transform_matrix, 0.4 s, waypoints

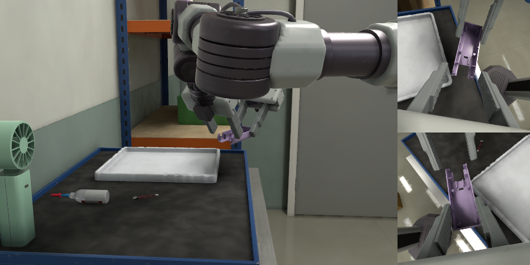R 501 211 110, -14 68 -72, 96 27 7, 40. L 480 286 125, 24 -63 -74, -96 -27 -7, 56. Camera -181 924 308, 75 -63 -20, -64 -76 0
right matrix: -0.245 0.959 -0.141 0.501 0.681 0.274 0.679 0.211 0.690 0.071 -0.720 0.110; gripper: 0.040
left matrix: 0.158 -0.959 0.235 0.480 -0.726 -0.274 -0.631 0.286 0.669 -0.071 -0.740 0.125; gripper: 0.056

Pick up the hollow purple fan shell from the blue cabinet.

right matrix: -0.243 0.960 -0.139 0.500 0.683 0.271 0.678 0.206 0.689 0.070 -0.722 0.116; gripper: 0.001
left matrix: 0.300 -0.900 0.316 0.515 -0.701 -0.433 -0.567 0.299 0.647 -0.052 -0.761 0.176; gripper: 0.041
